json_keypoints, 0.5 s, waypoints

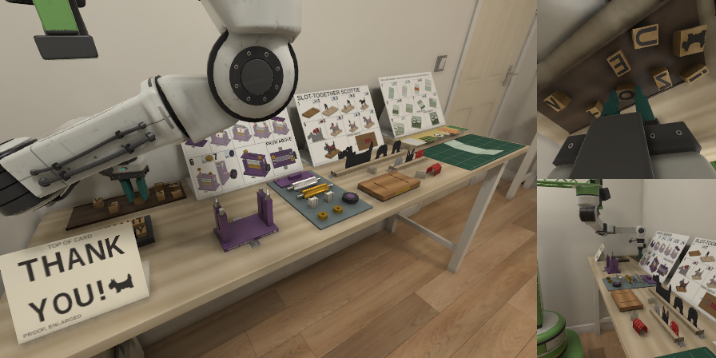R 785 185 33, 0 0 -100, -42 -91 0, 30. Base. Camera 9 172 414, 76 -46 -46, -54 -84 -4
{"arm": {"points": [784.5, 185.4, 153.3, 795.0, 207.6, 33.3, 774.4, 162.5, 33.3]}, "base": [0.0, 0.0, 0.000]}

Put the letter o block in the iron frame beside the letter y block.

{"arm": {"points": [785.2, 184.7, 170.0, 793.4, 203.8, 50.0, 776.4, 166.6, 49.9]}, "base": [-0.1, 0.0, 0.000]}
